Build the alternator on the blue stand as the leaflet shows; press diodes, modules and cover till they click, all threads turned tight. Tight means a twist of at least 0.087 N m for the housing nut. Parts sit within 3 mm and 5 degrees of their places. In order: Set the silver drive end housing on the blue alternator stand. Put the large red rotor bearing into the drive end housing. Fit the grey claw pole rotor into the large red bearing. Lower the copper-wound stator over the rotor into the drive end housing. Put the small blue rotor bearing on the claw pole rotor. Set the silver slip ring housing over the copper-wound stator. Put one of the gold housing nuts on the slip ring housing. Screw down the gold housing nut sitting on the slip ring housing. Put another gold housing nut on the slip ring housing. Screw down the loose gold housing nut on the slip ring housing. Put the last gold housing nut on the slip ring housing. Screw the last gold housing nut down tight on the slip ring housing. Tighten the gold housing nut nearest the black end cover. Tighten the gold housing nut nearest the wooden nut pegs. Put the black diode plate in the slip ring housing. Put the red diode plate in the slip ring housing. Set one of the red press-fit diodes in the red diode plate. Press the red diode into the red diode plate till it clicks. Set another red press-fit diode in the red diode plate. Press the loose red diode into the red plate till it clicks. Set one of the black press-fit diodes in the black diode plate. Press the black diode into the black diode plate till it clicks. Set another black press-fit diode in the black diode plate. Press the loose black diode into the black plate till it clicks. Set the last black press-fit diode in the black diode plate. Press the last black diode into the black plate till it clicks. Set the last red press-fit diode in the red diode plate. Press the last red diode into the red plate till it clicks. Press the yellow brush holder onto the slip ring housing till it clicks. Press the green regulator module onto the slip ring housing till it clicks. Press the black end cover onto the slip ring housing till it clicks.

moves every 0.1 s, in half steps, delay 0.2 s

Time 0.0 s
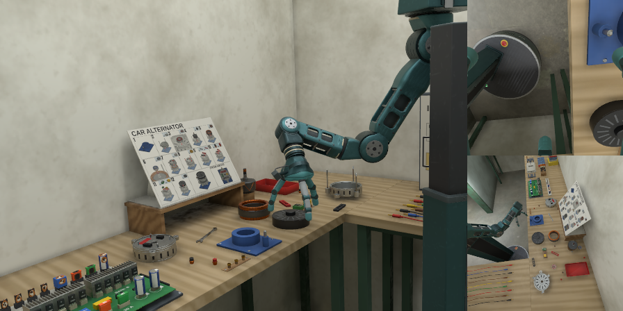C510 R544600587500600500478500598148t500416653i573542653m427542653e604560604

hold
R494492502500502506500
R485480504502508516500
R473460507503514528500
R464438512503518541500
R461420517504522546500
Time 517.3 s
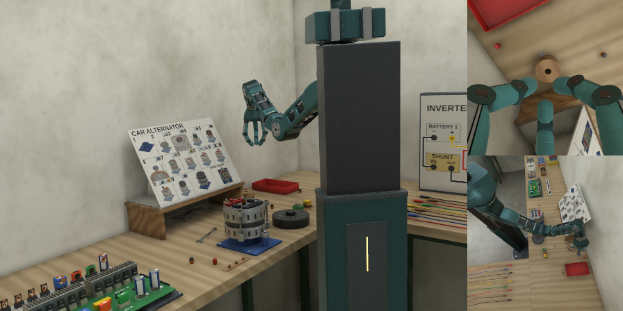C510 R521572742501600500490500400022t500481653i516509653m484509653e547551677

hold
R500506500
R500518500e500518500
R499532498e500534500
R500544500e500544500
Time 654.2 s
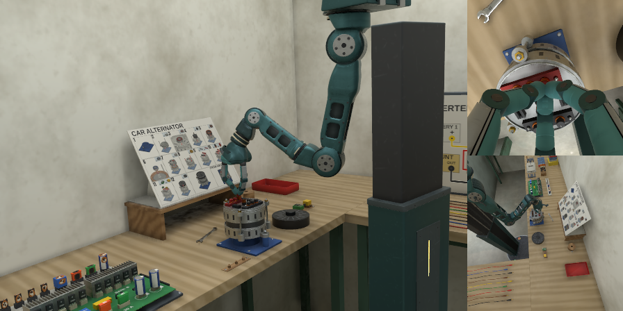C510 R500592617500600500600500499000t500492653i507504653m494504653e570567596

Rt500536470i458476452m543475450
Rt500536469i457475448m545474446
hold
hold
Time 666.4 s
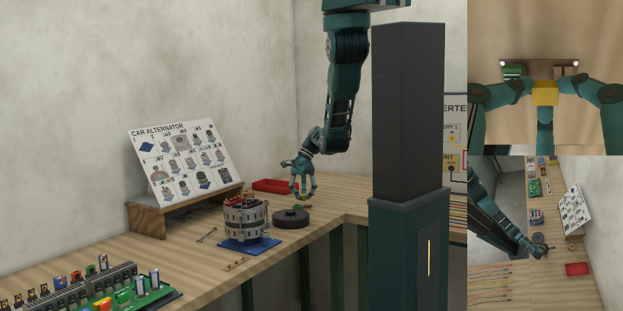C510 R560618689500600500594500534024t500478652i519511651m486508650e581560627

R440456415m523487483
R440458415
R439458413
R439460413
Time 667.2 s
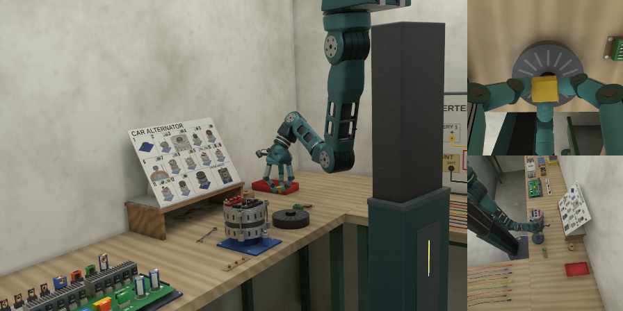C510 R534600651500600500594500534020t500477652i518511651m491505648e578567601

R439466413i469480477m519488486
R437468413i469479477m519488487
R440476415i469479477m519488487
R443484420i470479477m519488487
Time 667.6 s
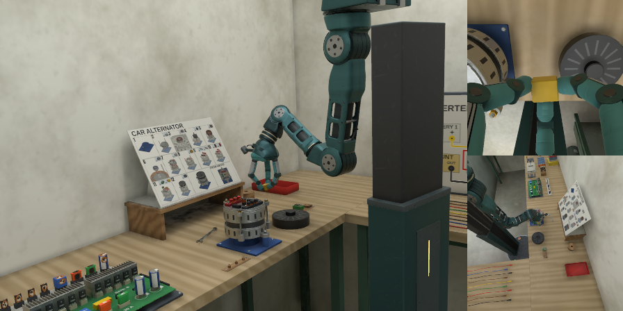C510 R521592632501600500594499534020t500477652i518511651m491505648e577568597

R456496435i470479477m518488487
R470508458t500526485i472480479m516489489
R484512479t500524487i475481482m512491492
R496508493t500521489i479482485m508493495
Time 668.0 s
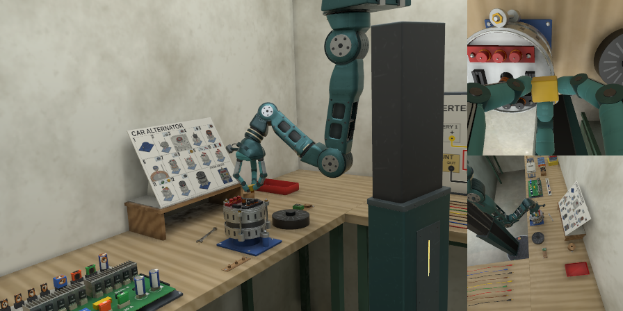C510 R510590616500600500594500534020t500477652i518511651m491505649e575568595

Ri479482485m508493495
Ri479482485m508493495
Ri479481485m508493495
R499500498502502506500i479481485m508493495
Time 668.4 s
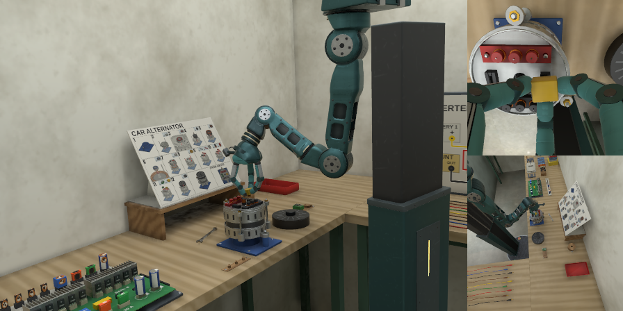C510 R509591614500600500594500534021t500477652i518511651m490506649e575568595

R503500497506506513500i479481485m508493495
R507502494510510520500i479481485m507493496
R509502494511512524500i479481485m507493496
R511500493509512525500t501522489i479481485m507493496
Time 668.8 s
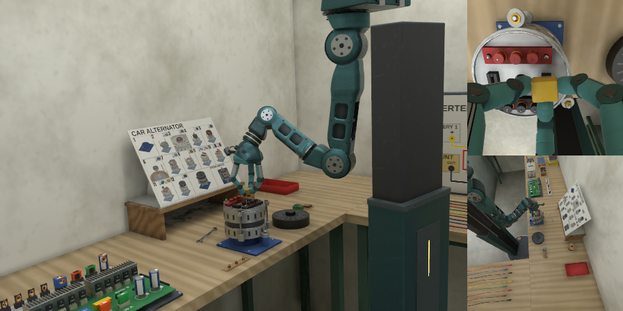C510 R509591614494600502595505531021t500477652i518511651m490506649e582568591

R509500494508512523500t501522489i479480485m507493496
R505504496507510517500t501522489i479480485m507493496
R502510499t501522489i479480484m506493496
R500510500t501522489i479480484m506493496
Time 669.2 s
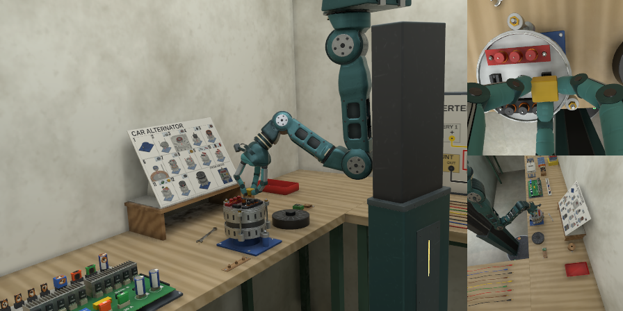C510 R510591613477597510595520523021t500477652i518511651m490506649e595568585

Ri479480484m506493496
R500502500i479480484m505493496
Rt501522489i479480484m505494497
Rt501522489i479479484m505494497
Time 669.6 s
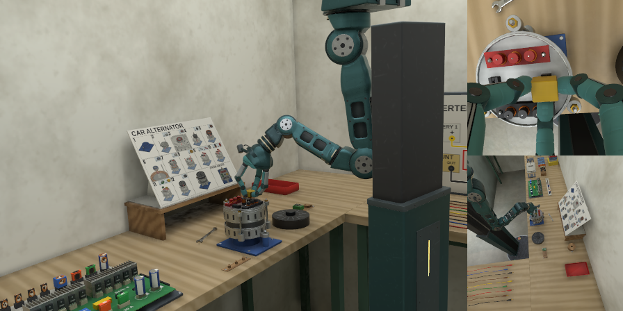C510 R510593613476596511595521522021t500477652i518511651m490506649e596567585

R500502500t501522488i479479484m504494497
R499504498t501522488i479479484m504494497
R499506498i479479484m504494498
R498508501t501522489i479479484m504494498
R498508501t501522489i479479484m504494498
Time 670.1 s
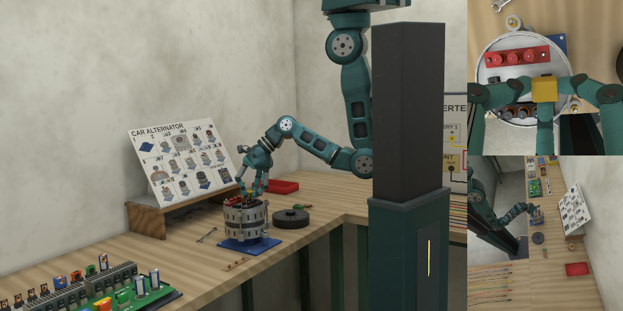C510 R510594613476596511595521522021t500477652i518511651m490506649e596567585

R498508501t501525487i476477481m507492496
R496510501t501527485i473476478m510490494
Rt501530482i471474474m513489491
Rt501530482i471474474m512489492
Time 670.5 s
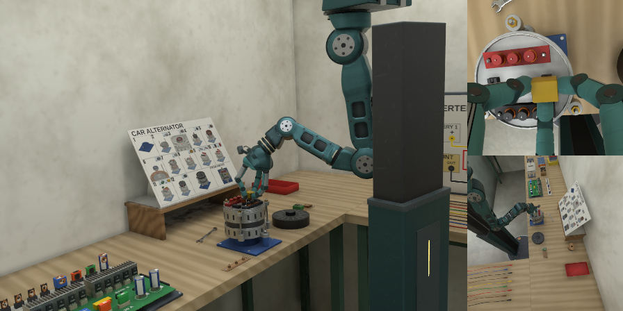C510 R510594613475596511595522522021t500477652i518511651m490506649e596567585

Rt501530482i471474474m511489492
Rt501530482i471474475m511490493
R498508501t501530483i471474475m511490494
R500504500t501530483i471474475m510490494
R502502499i471474475m510490494
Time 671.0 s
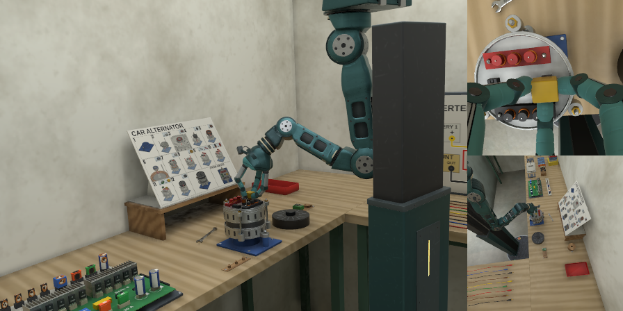C510 R510594613475596511595522522020t500477651i518511651m490506649e596567585

R502500499t501530482i471474474m510490493
Rt501530482i471474474m510490493
Rt501528484i474475477m507491496
Rt501524487i479477482m503494498
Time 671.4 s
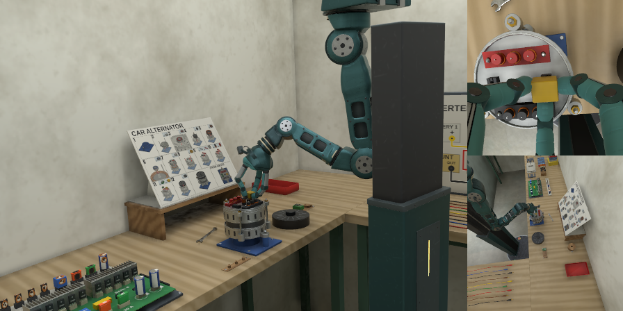C510 R510594613476596511595521522020t500477651i518511651m490506649e596567585

Rt501523488i480478484m503495498
Rt501522488i479478483m503494498
Rt501522488i479478483m503494497
Rt501526486i474475479m507492496
R499500498t501529483i472474475m510490493
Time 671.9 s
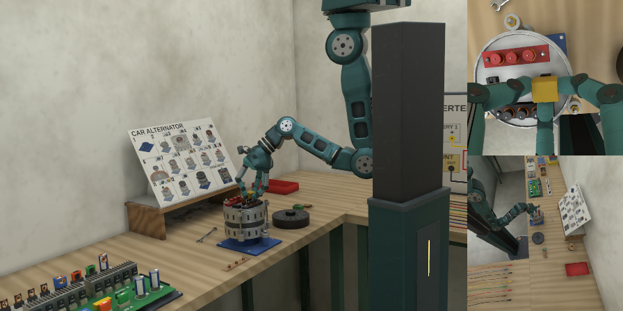C510 R510594613476596511595521522021t500477651i519511651m490506650e596567585

Rt501524487i478477482m503494498
Rt501522488i479478483m502494498
R499502498t501522488i479478483m502494498
R500504500t501525487i476476481m505493497
R498506501t501527484i473475477m508491494
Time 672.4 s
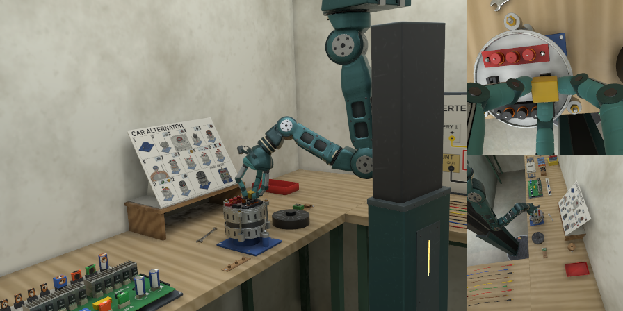C510 R510594613476596511595521522021t500477651i519511651m489506650e597567585

R498506501t501530482i471473474m511489492
R498508501t501530482i471473474m511489493
Rt501530482i472474475m510490493
Rt501530482i472474475m510490494
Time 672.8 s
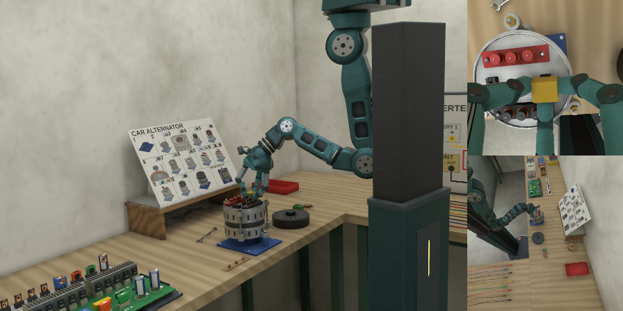C510 R510594613475596511595522522021t500478651i518511651m490506649e597567584

Rt501530482i472473475m509490494
Rt501530482i472473475m509490494
Rt501530482i472473475m509490494
R496510501t501530482i472473475m509490494
R494512502t501530482i472473475m508490495
R492516502t501530482i472473475m508490495
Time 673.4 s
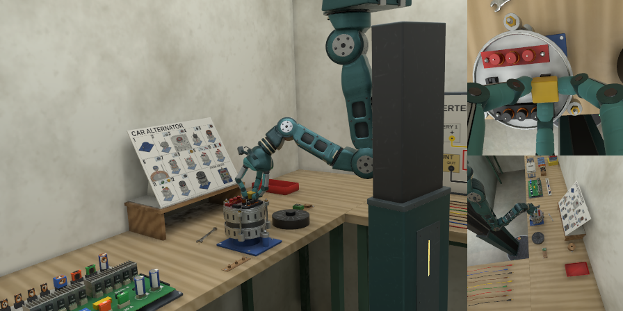C510 R510595613475596511595522522021t500478651i518511650m490506649e597567584

R490518503t501530482i472473475m508490495
Rt500527486i468482479m525486480
R490518503499500498500
hold
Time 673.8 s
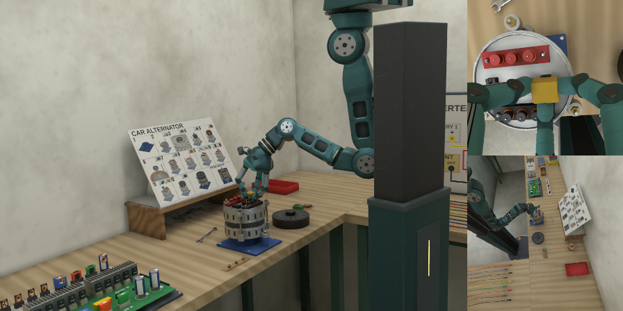C510 R510595613475596512595522522020t500478651i518511650m490506649e596567585

hold
R489522505
R487524506
R487526506
hold
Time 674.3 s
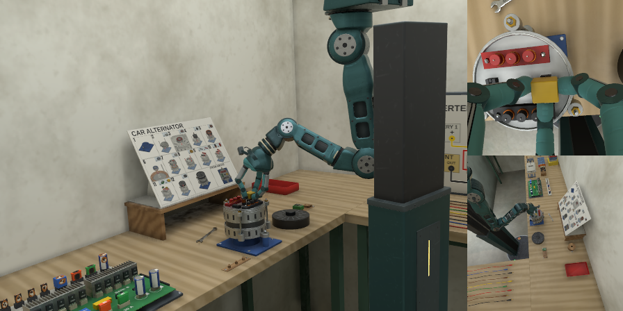C510 R510595613475596512595522522020t500477651i518511650m490506648e596567585

hold
R485528506
R483532507
hold
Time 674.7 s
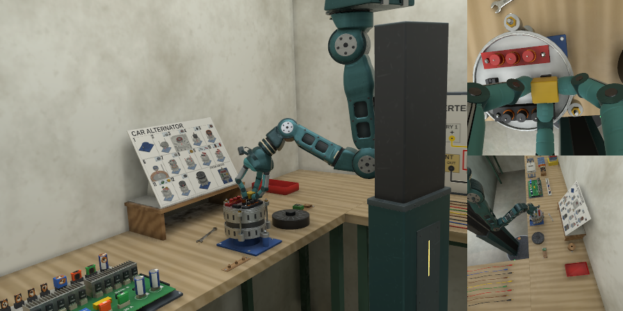C510 R510595613474596512595523522020t500477651i519511650m490506648e597567585

hold
R487524506
R491518505
R494512502
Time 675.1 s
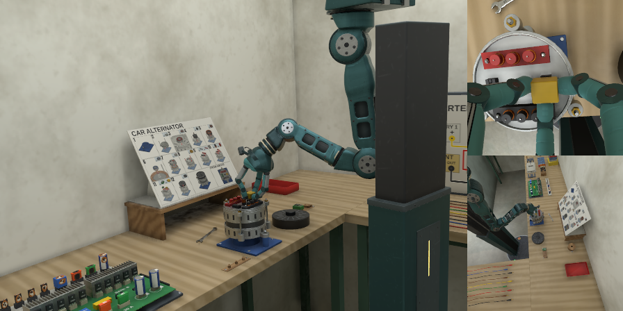C510 R510595613474596512595523522020t500477651i518511650m490506648e596567585

R498504501
R500500500
R501496498
R501494498
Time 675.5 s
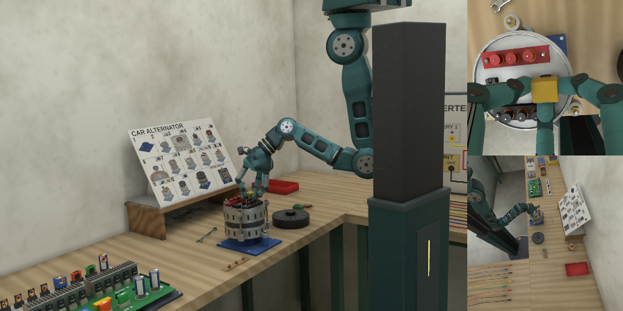C510 R510595613475596512595522522020t500477651i518511650m491505648e597567584

Rt500525487i471483481m521488484
Rt500520491i477487487m515491490
hold
hold
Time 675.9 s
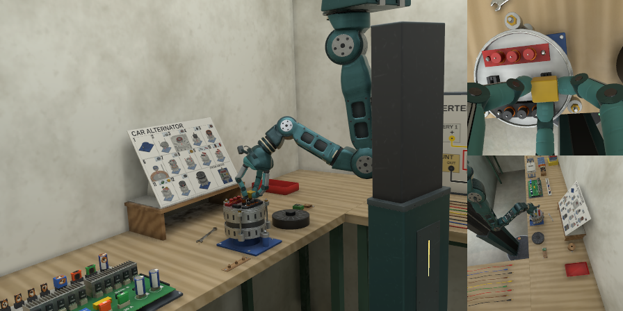C510 R511594612476596511595521522020t500477652i518511651m491505648e597567584

R499502502
R499502502
R499502502
hold
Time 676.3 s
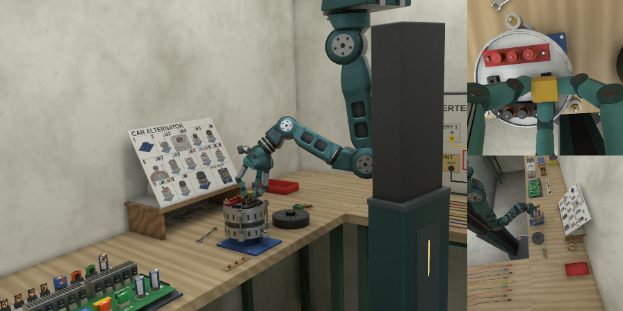C510 R510594613476596511595521522021t500477652i519511651m491505648e597567585

hold
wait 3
R498502499
hold
hold
